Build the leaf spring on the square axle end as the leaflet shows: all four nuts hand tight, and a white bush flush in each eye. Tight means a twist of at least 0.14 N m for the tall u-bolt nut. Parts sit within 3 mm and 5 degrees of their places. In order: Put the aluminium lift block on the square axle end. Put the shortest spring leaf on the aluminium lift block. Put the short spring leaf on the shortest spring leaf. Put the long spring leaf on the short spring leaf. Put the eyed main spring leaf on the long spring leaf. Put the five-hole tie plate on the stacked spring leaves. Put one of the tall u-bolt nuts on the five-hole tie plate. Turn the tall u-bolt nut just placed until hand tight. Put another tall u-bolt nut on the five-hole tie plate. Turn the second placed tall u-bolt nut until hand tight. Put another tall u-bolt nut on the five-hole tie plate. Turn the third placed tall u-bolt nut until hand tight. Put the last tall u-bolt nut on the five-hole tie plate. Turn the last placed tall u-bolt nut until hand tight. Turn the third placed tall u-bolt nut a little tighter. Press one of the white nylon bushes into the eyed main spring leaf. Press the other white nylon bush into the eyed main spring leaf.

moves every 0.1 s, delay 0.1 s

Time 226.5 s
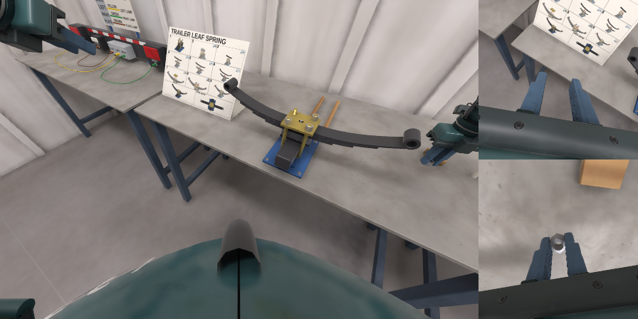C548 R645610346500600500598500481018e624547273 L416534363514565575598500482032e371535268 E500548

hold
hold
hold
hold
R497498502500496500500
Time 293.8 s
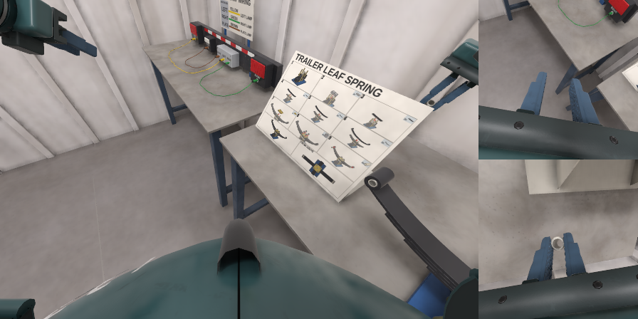C548 R618564354485597516432478569016e625521270 L416535363514565574598500482032e371535268 E500548

B493528427
B493530423
R500500500500500499500 B493532421
B493532418
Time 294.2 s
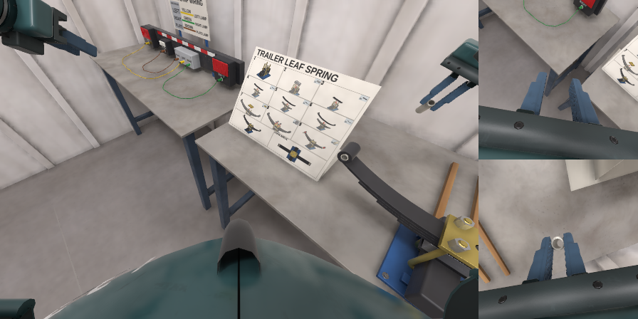C548 R618564354485597517432478569016e625521270 L416535363514565574598500482032e371535268 E500548

R499500500 B493533416
B492533415
B492534415
B493534414
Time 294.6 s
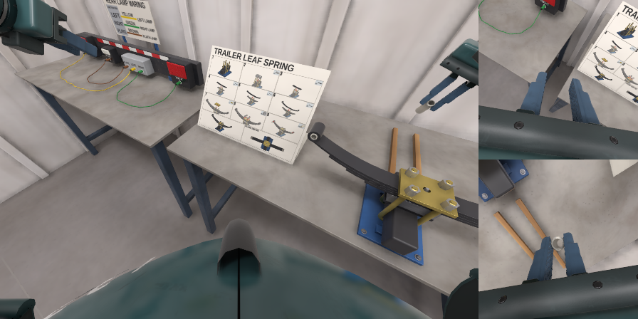C548 R618564354486598517431478569016e625521270 L416535363514565574598500482032e371535268 E500548

B493534415
B493533415
B492533415
B492533416
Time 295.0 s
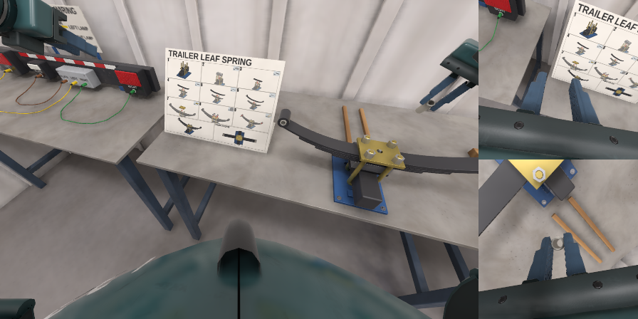C548 R618564354486598517431478569016e625521270 L416535363514565574598500482032e371535268 E500548

B493532419
B493531421
B493530423
B493529426
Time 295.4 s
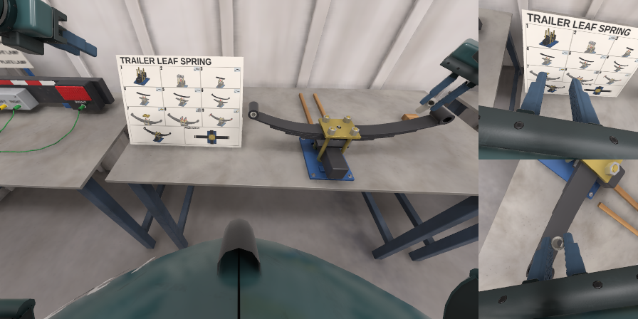C548 R618564354486598517431478569016e625521270 L416535363514565574598500482032e371535268 E500548

B494527430
B494526434
B494524438
B494523441
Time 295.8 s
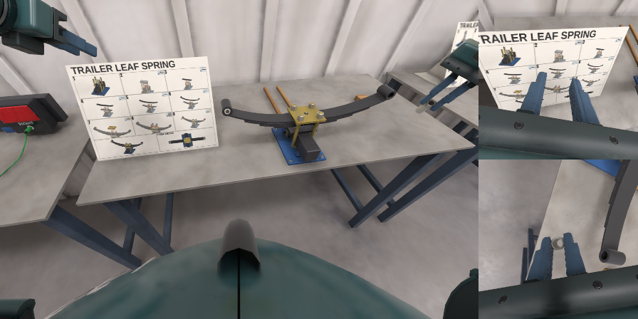C548 R618564354486598517431478569016e625521270 L416535363514565574598500482032e371535268 E500548

B495521447
B495519452
B496517457
B496514462
